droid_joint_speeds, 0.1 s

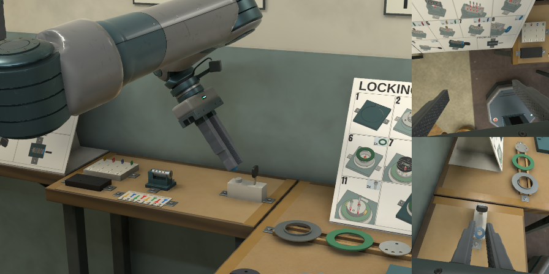R joints 100 22 -123 77 -93 93 -32, 694 -312 80, -5 -58 -82, -100 9 0, 21. L joints 114 44 -99 95 -72 97 -129, 613 272 306, 0 0 -100, 0 -100 0, 128. Torso joints 671. Camera -635 -754 590, 89 34 -31, 35 -94 -2

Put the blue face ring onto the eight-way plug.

[-0.12, 0.58, 0.51, 0.23, 0.35, -0.67, -0.27, 1.00, 0.00, 0.00, 0.00, 0.00, 0.00, 0.00, 0.00, 0.00, -0.001]
